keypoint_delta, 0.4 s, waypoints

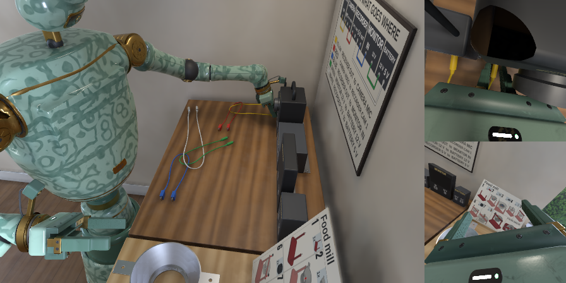R -199 464 325, 99 9 4, 9 -62 -78, 110. L 260 736 1133, 43 90 -8, -17 -1 -99, 21. Base. Camera 1632, -2 62 79, 100 3 0

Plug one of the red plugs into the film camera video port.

R500500500 L494484501500500495501500504 B500500500
